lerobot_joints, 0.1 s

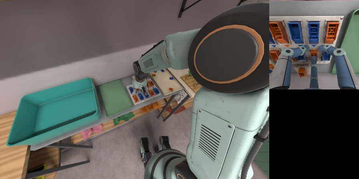R joints -20 16 112 -6 36 -55, 420 157 35, 10 4 -99, 18 98 5, 31, tips 0 -24 146, 21 12 146, -20 11 146. Torso joints 174. Camera 50 206 592, 56 -3 -83, -6 -100 0
{"j1.pos": -20.0, "j2.pos": 16.1, "j3.pos": 112.2, "j4.pos": -6.4, "j5.pos": 35.5, "j6.pos": -54.8, "grip.pos": 22, "thumb_x.pos": 0.0, "thumb_y.pos": -23.8, "thumb_z.pos": 146.1, "index_x.pos": 20.5, "index_y.pos": 12.0, "index_z.pos": 146.1, "middle_x.pos": -20.3, "middle_y.pos": 11.2, "middle_z.pos": 145.7, "t1.pos": 174.3}

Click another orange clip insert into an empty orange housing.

{"j1.pos": -19.8, "j2.pos": 17.7, "j3.pos": 112.3, "j4.pos": -6.6, "j5.pos": 34.2, "j6.pos": -54.7, "grip.pos": 23, "thumb_x.pos": 0.0, "thumb_y.pos": -23.9, "thumb_z.pos": 146.1, "index_x.pos": 20.6, "index_y.pos": 11.6, "index_z.pos": 146.0, "middle_x.pos": -20.9, "middle_y.pos": 11.5, "middle_z.pos": 146.4, "t1.pos": 174.2}
